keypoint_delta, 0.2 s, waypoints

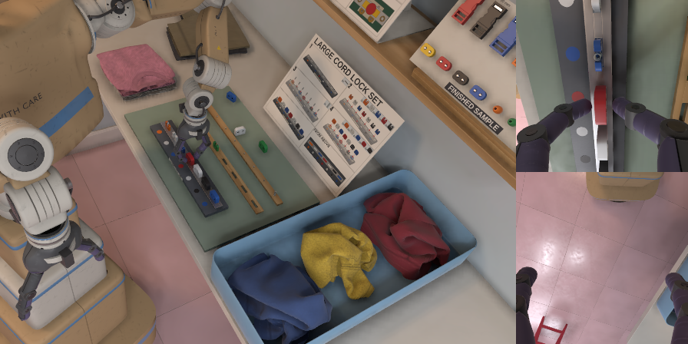R -211 803 413, 0 100 0, 63 0 77, 126, tips 0 -74 146, 0 74 147. L -36 1101 987, -3 100 -3, 86 4 52, 20, tips 0 19 146, 0 -18 146. Base. Camera 1153, 11 75 65, 99 -14 0

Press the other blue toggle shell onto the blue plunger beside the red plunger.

R500500500500500500500500500 L500497500504501502496500497t500501500i500499500 B500500500
